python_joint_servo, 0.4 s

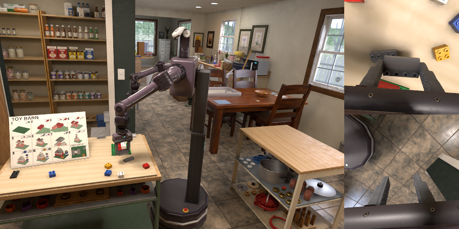R joints 80 39 -100 85 -73 -6 63, 508 -204 123, 0 0 -100, 96 -30 0, 44. L joints 19 94 -55 94 -53 1 46, 314 546 93, 0 0 -100, 72 69 0, 62. Torso joints 887. Base. Camera -188 1721 789, 16 -93 -33, -98 -19 5
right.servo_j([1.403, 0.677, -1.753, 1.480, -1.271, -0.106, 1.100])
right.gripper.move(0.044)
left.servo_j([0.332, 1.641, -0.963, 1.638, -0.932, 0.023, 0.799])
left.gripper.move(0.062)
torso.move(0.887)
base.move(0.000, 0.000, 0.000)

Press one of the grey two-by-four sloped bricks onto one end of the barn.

right.servo_j([1.404, 0.677, -1.753, 1.482, -1.271, -0.107, 1.102])
left.servo_j([0.427, 1.496, -0.841, 1.769, -1.174, -0.150, 0.717])
left.gripper.move(0.053)
